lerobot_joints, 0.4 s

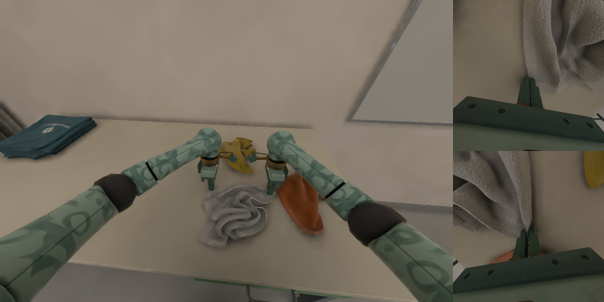R joints 66 12 -53 65 106 -136 0, 543 -116 834, -19 0 -98, 98 2 -19, 4. L joints 68 16 -61 71 109 -129 4, 531 116 836, -17 -1 -99, -98 -2 17, 0. Torso joints 294. Base. Head 7 40. Camera 168 10 1339, 76 9 -64, 12 -99 0
{"right_j1.pos": 65.8, "right_j2.pos": 11.6, "right_j3.pos": -53.5, "right_j4.pos": 64.7, "right_j5.pos": 106.1, "right_j6.pos": -135.5, "right_j7.pos": 0.5, "right_grip.pos": 4, "left_j1.pos": 68.1, "left_j2.pos": 16.3, "left_j3.pos": -61.4, "left_j4.pos": 70.9, "left_j5.pos": 109.4, "left_j6.pos": -128.9, "left_j7.pos": 4.1, "left_grip.pos": 0, "t1.pos": 294.2, "forward.pos": 0.0, "left.pos": 0.0, "turn_left.pos": 0.0, "pan.pos": 7.0, "tilt.pos": 40.0}

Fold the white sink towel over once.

{"right_j1.pos": 65.6, "right_j2.pos": 11.6, "right_j3.pos": -53.4, "right_j4.pos": 64.6, "right_j5.pos": 105.6, "right_j6.pos": -135.2, "right_j7.pos": 0.0, "right_grip.pos": 2, "left_j1.pos": 67.1, "left_j2.pos": 18.8, "left_j3.pos": -61.0, "left_j4.pos": 77.8, "left_j5.pos": 105.6, "left_j6.pos": -126.8, "left_j7.pos": 5.6, "left_grip.pos": 4, "t1.pos": 294.0, "forward.pos": 0.0, "left.pos": -0.1, "turn_left.pos": 0.0, "pan.pos": 7.1, "tilt.pos": 40.0}
